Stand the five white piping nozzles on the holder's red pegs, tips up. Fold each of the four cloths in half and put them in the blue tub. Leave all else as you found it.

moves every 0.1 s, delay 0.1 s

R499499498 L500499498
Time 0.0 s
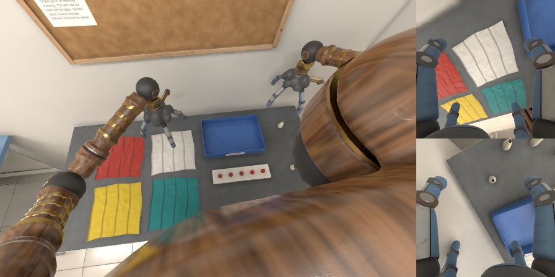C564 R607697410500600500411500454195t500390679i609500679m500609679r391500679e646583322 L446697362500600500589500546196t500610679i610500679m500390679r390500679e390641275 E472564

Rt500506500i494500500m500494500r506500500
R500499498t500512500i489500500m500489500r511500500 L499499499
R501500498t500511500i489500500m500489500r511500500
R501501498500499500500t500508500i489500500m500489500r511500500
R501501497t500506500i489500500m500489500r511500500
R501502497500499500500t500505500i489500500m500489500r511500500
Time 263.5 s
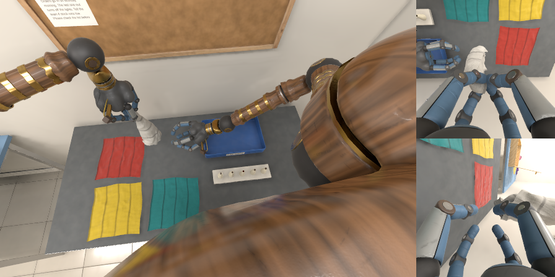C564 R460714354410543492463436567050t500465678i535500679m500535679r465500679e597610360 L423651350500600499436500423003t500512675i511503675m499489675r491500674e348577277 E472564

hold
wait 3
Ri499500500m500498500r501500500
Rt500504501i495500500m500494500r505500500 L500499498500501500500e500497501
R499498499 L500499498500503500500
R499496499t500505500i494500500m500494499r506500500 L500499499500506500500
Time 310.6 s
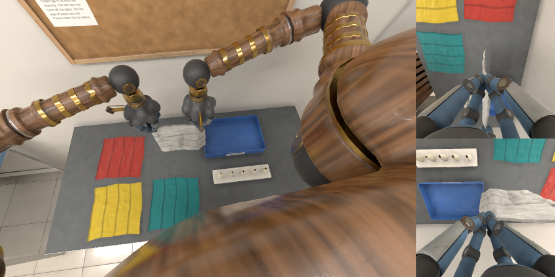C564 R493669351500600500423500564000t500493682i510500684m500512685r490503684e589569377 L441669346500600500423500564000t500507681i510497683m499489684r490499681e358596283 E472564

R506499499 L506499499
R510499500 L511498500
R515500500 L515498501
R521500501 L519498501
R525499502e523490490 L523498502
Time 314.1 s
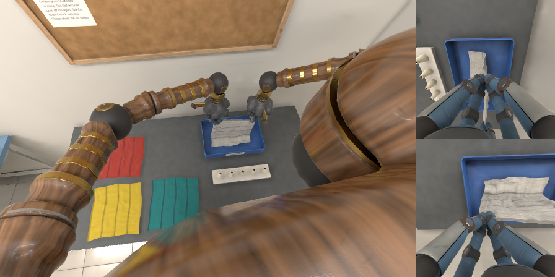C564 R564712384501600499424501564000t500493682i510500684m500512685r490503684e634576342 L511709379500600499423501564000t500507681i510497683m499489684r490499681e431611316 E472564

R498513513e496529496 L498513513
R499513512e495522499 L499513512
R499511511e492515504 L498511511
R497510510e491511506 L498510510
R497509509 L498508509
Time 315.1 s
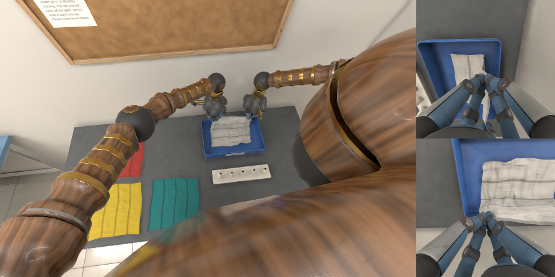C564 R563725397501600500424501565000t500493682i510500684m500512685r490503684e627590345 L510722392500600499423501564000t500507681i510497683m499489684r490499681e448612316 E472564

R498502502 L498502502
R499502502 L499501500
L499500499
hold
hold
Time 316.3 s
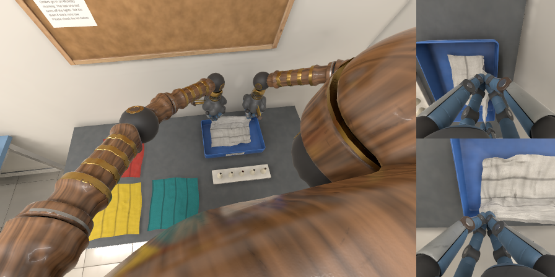C564 R562726398501600500424500565000t500493682i510500684m500512685r490503684e626592345 L509723393500600500423500564000t500507681i510497683m499489684r490499681e450613315 E472564

hold
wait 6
R499499497 L500499496
R499500494501499500500 L500499494501500500500
R500501491502499500500 L499501491
R500501489502500501500 L499502488502500500500
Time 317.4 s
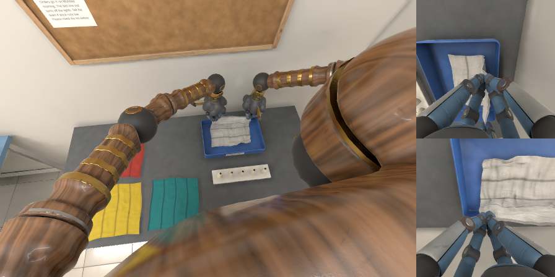C564 R562726397500600501423500564000t500493682i510500684m500512685r490503684e626592345 L509723392500600501423500564000t500507681i510497683m499489684r490499681e449613315 E472564

R500503486502500501500 L500504485503500501500
R500505483503500500500 L500506483503500501500e489505498
R501507481504500500500 L500508481503500500500e487506497
R501508480504500501500 L500509480504500500500e487508496
R501509479505500501500 L501511479504500500500e489509494
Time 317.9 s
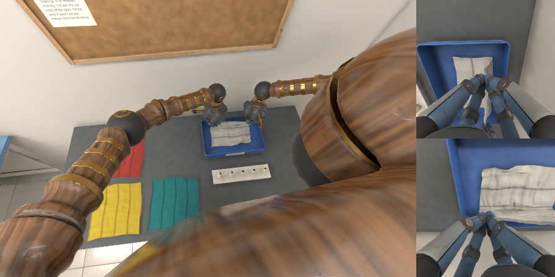C564 R563729390499600506423496564000t500492682i510500684m500512685r490503684e631594340 L510727385499600506423495564000t500507681i510497683m499489684r490499681e440616314 E472564

R500511480505500500500 L501513479504500500500
R500512481504500500500 L500514479504500500500
R501513482505500501500 L500515481504500501500
R500514483505500501500e504514484 L500516482504500501500
R501515484505500500500 L500517482505500500500
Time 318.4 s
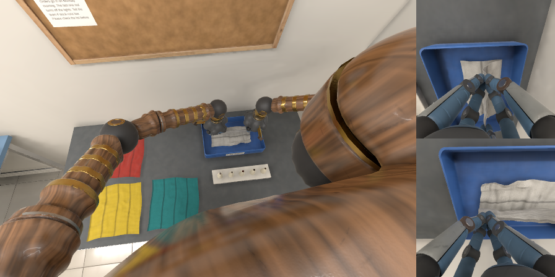C564 R563736380498599515423489563000t500492682i510500684m500512685r490503684e635601330 L510735375498599514423490563000t500507681i510497683m499489684r490499681e433622310 E472564

R500515484504500500500 L500517483505500500500
R500514485504500500500 L500516484504500500500
R500512487504500500500 L499514487504500500500
R501511489504500500500 L500514488503500501500
R500510490503500500500 L501513489502500501500
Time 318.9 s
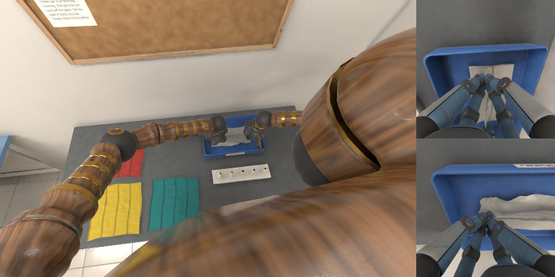C564 R563744374498598522423484562000t500492682i510500684m500512685r490503684e636609320 L510744368498598522423484562000t500507681i510497683m499489684r490499681e430628306 E472564

R501509492502500500500 L500510491503500500500e504503498
R500507494502500500500 L499508492e502502498
R500506495502500500500 L499506494501500500500e503504498
R500504496 L500504495501500500500
R500502497 L500502496
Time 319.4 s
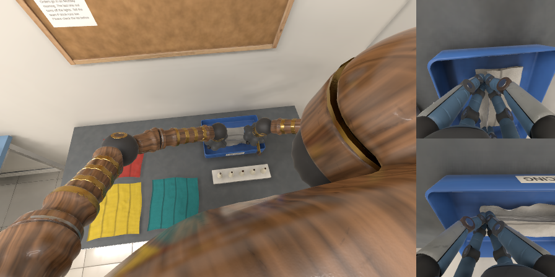C564 R564749371498597525423482561000t500492682i510500684m500512685r490503684e636614315 L510749364497597525423482561000t500508681i510497683m499489684r490499681e431630304 E472564

L499501498
hold
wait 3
L500499499
hold
L500499500
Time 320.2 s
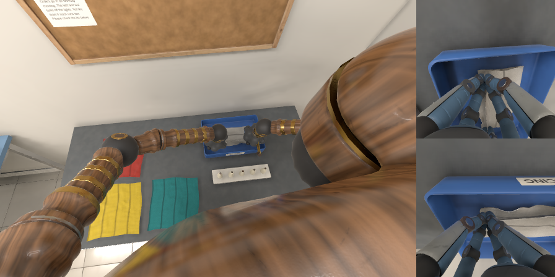C564 R564749371498597525423482561000t500492682i510500684m500512685r490503684e636615314 L510750364497597526423482561000t500508681i510497683m499489684r490499681e431631304 E472564

hold
L500499499
hold
hold
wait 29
R499500497 L499501498
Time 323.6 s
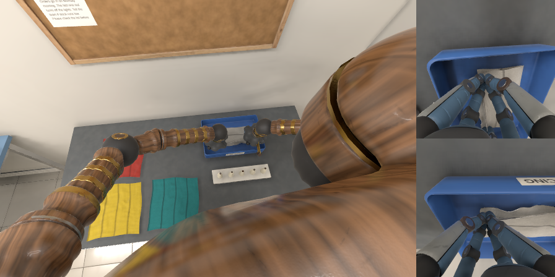C564 R564749371498597525423482561000t500492682i510500684m500512685r490503684e636615314 L511750364497597526423482561000t500508681i510497683m499489684r490499681e431631304 E472564

R500502496 L499502497t500475484i463503475m501541474r534501476
R500503496t500515489i472500484m500471482r529497483 L500502496t500485489i474503482m501528483r523501483
R500502497t500510493i483500490m500482488r516497490 L500502496t500491494i485503490m501517489r514501492
Rt500496498i503500498m500499495r497498498 Lt500505498i505502498m501497497r499501498
R500500498t500487500i506501493m501509497r492498494 Lt500513500i513502499m501492495r492501499
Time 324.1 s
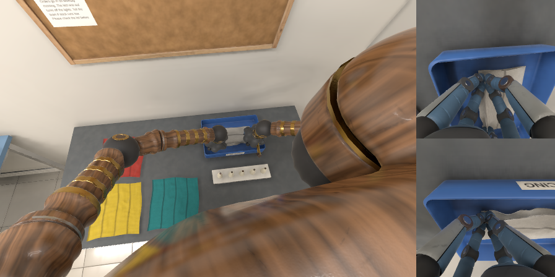C564 R564751370498597525423482561002t500491681i511499684m499513684r489502684e636616314 L511751363498597526423482561001t500509681i510498682m500488684r490499680e432632303 E472564

Rt500482499i516501492m501517496r484497493 Lt500518499i519503498m500485493r485500498
Rt500479498i525501495m501519494r476498495 Lt500520498i519502495m500480493r480499497
Rt500490498i516500500m500511498r486499500 Lt500509498i509500498m500487499r487500500
Rt500498499i505500502m500503500r496500502 Lt500501499i502500499m500495502r495500501
Ri502500501m500502501r499500501 Li498500502m500501504r501500502
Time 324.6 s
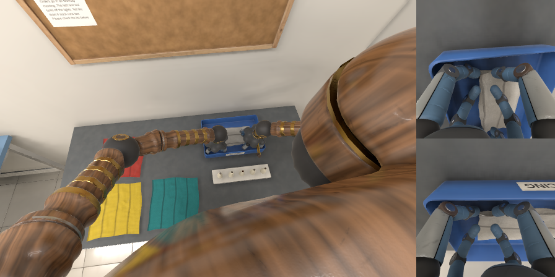C564 R564751369498597525423482561040t500469678i532500677m500530677r469499677e636616313 L511751363497597526423482561041t500530678i529500678m500470676r471500678e432632303 E472564

Rt500510496i490500495m500489495r510501495 Lt500498501i498500501m500503502
Rt500517492i479500489m500478489r521501489
Rt500518491i476500488m500475487r524500487
Rm500484491r516500491
Rt500506498i492500497m500493497r507500497
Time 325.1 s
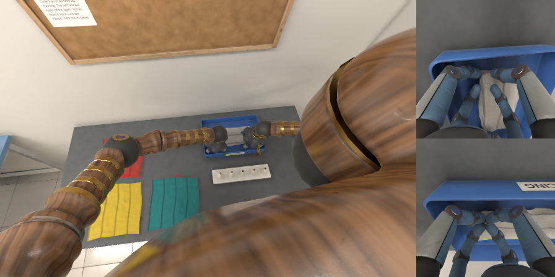C564 R564751370498597525423482561004t500487671i513499669m499511669r488500668e636616313 L511751363497597526423482561035t500528679i527500679m500473679r473500679e432632303 E472564

Rt500503500i497501500m501497500r503500500
Rt500500501i500501501m501500501r500500501
Rt500498502i503501503m501502503r497500503
Rt500497503i505501504m500505504r495500504
Rt500496503i506501504m500507504r493500505
Ri506500504m500506504r494500504
Rt500489503i509500505m500512505r490500505
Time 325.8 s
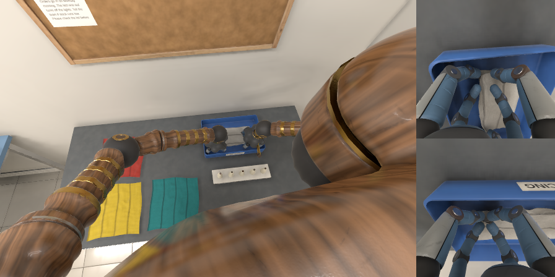C564 R564751370498597525423482561014t500483676i519500674m500517674r482500675e636616313 L511751363497597526423482561035t500527679i527500679m500473679r473500679e432632303 E472564

Rt500490503
hold
hold
Ri501500500
R499498499i501500500r499500500 L500498498
R499496498 L500496498
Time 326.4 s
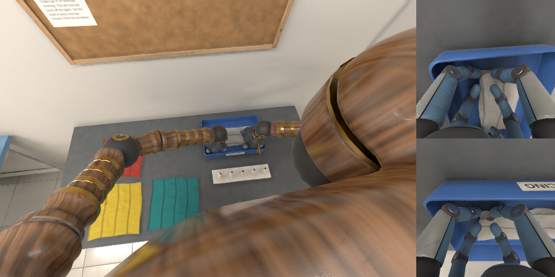C564 R564751370498597525423482561035t500473679i527500679m500527679r474500679e636616313 L511751363497597526423482561035t500527679i527500679m500473679r473500679e432632303 E472564

R500492497 L500492497
R500489496 L499489496
R500485495500501500500 L500485494
R500482494 L500481493499500500500
R500478493498501500500 L499477493498500500500
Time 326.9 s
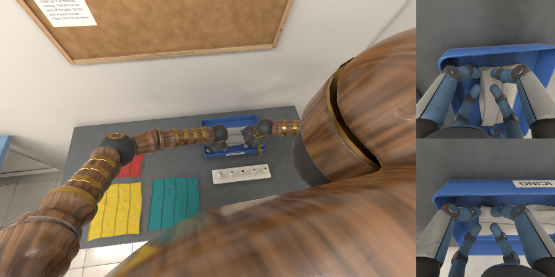C564 R564745368498597525423482561035t500473679i527500679m500527679r473500679e638613312 L511745361498597526423482561035t500527679i527500679m500473679r473500679e429631303 E472564

R500474493497500501500 L499474492497500500500e491489507
R501470493496500500500t500494500i506500500m500505500r495500500 L499470491496500499500t500505500i505500500m500495500r495500500e490486509
R501466493494500500500t500489500i511500500m500511500r489500500 L498466490494500499500t500511500i511500500m500489500r489500500
R500464492492500499500t500484500i516500500m500516500r484500500 L496464489492500500500t500515500i516500500m500484500r484500500
R500465491492500499500t500483500i518500500m500518500r482500500 L494465490491500500500t500517500i518500500m500482500r482500500
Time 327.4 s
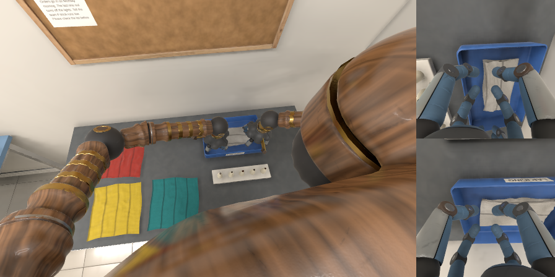C564 R564730365498598518424487563049t500465679i534500679m500534679r466500679e643602315 L510730357498598518423487563049t500535679i534500679m500466679r466500679e421625307 E472564

R499468490493498498500 L493468490492500499500
R498471489494496498500r492500500 L490471489494500499500m500492500r492500500
R497473487495494498500 L487473487495500500500
R496474485495490499500 L484474487495500500500e483488502
R495476484496487499500 L482476487495500500500
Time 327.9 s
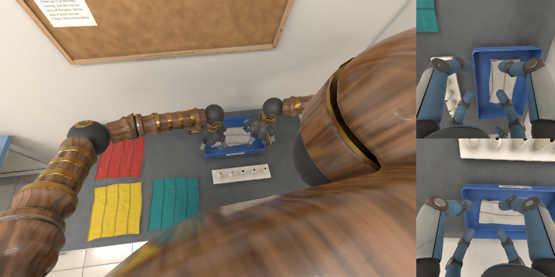C564 R564714358500600507419496558079t500451679i549500679m500549679r451500679e644586323 L505714351500600507423495564079t500549679i549500679m500451679r450500679e412619308 E472564

R494480485496486499500 L482480487496500500500
R494485486497487500500 L483485488497500500500
R495488489498489500500 L485488491497500500500
R497491491498492500500 L489491492
R498494493498494500500 L492494494
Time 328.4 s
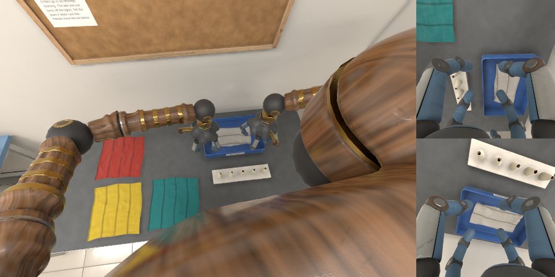C564 R561705352500600502407499538079t500451679i550500679m500549679r450500679e644575329 L497705345500600501423500564080t500549679i549500679m500450679r450500679e402616307 E472564

R498497495 L495497496
R499498497500499500500e497495506
Re498497504
hold
hold
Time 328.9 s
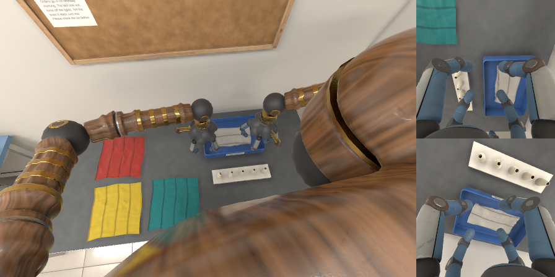C564 R561704350500600500406500534079t500451679i550500679m500549679r450500679e643571331 L495704344500600500423500564080t500549679i549500679m500450679r450500679e399615306 E472564

R497499497500499500500t500494500i505500500m500506500r495500500 L497499497t500505500i505500500m500495500r495500500
R495500495500498500500t500489500i511500500m500511500r489500500 L495499496t500511500i511500500m500490500r490500500
R492500493500497499500t500485500i516500500m500516500r484500500 L491500494t500515500i515500500m500485500r485500500
R489499492500496499500t500483500i518500500m500518500r482500500 L488500493t500517500i518500500m500483500r483500500
R486499490500494499500t500483500i518500500m500518500r482500500 L485499491500500501500t500517500i518500500m500482500r482500500
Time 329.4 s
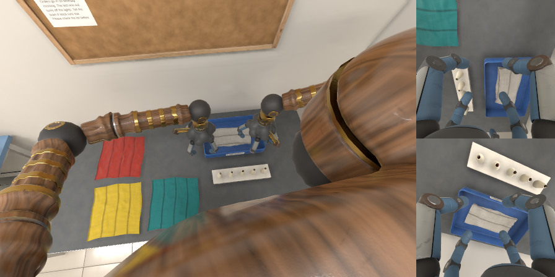C564 R558704349500600500405500531104t500437679i562500679m500562679r438500679e641572333 L492704343500600501423500564104t500562679i561500679m500439679r439500679e397615305 E472564

R484499487499493499500t500486500i515500500m500515500r485500500 L482499489t500515500i516500500m500484500r484500500e487496495
R481499484499492499500 L479500487
R479500483499491499500 L476500485
R476500480499489498500 L473500482499500501500
R474500478499488498500 L470500481
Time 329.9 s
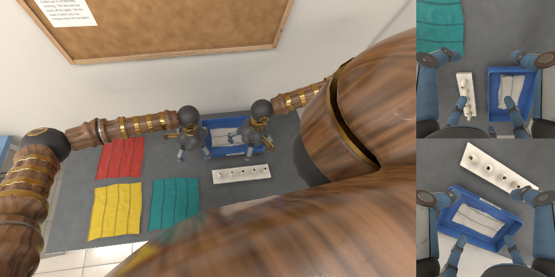C564 R549704342502600499401502516138t500421679i579500679m500579679r421500679e636577340 L481704337499600501423499564139t500580679i579500679m500421679r421500679e388615299 E472564

R472501476499488498500 L468501479500501502500
R470501474499487498500 L467501478500501502500
R470501473499486498500 L467501476499500502500e474492483
R471501474499486498500 L467502476499500502500
R472502473499487498500 L468502476
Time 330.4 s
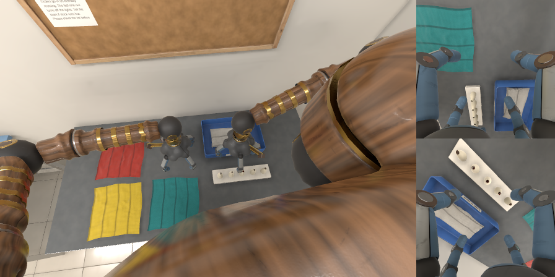C564 R534705329506600498401506491138t500421679i579500679m500579679r421500679e621587354 L464705325496600500424497564140t500580679i579500679m500421679r421500679e373613289 E472564

R473502473499488498500 L469502476499501502500
R474502474499488498500 L469502476
R475502474499488499500 L470502477500500502500
R475504473499488499500 L470503476500500502500
R475505472499488498500 L471505474499501503500
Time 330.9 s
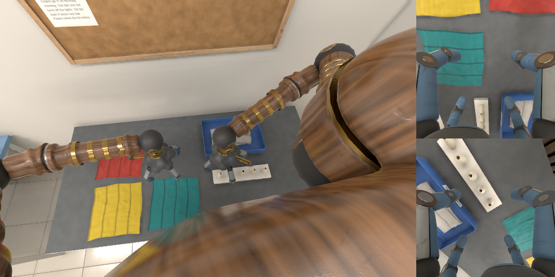C564 R520706315510599498406509468138t500421679i579500679m500579679r421500679e600600364 L448706313494600500424495565140t500580679i579500679m500421679r421500679e360609277 E472564

R475508470499487498500 L470508471499501503500
R475511468499487498500 L470511468499501503500
R475515466499487498500 L470515465500501503500
R476517466499487498500 L471518465500501503500
R478520467499487499500 L473520466500501503500
